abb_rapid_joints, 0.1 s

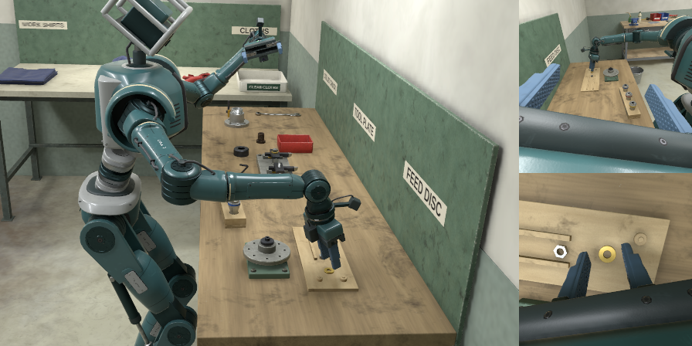R joints 60 69 -61 77 -97 72 -14, 523 -485 44, 27 9 -96, 32 -95 1, 41. L joints 48 54 -4 91 -37 90 -61, 412 270 399, -2 -100 -7, -96 4 -28, 110. Torso joints 386. Base. Camera 215 -1731 758, 9 93 -36, 100 -9 4
T_ROB_R: MoveAbsJ [60.1,68.8,-61.1,76.8,-96.6,72.0,-14.0], vmax, fine, tool0;
T_ROB_R: g_MoveTo 40.7;
T_ROB_L: MoveAbsJ [48.5,54.4,-4.2,91.4,-37.4,90.2,-60.7], vmax, fine, tool0;
T_ROB_L: g_MoveTo 110.0;
Set_torso [386.4];
Set_base [0.0,0.0,0.0];

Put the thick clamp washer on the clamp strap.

T_ROB_R: MoveAbsJ [59.7,68.5,-61.3,76.4,-96.7,71.4,-14.2], vmax, fine, tool0;
Set_base [0.1,0.0,0.0];
